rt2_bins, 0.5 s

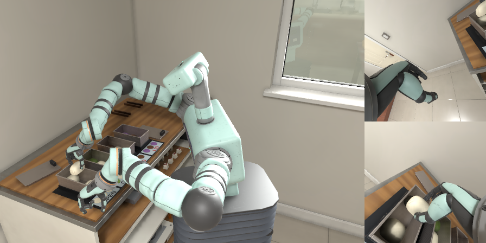R 569 -45 133, 0 0 -100, 84 -54 0, 21, tips 13 16 105, 13 62 105, 6 37 56. L 461 271 184, 0 0 -100, -100 0 0, 26, tips 13 -13 105, 12 -65 105, 6 -37 62. Base. Camera 288 990 849, -12 -88 -47, -99 14 -1

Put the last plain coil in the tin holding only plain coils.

0 128 126 91 128 129 127 235 128 128 128 128 128 128 128 128 128 128 128 128 128 128 128 175 128 128 128 128 128 128 128 128 128 128 128 128
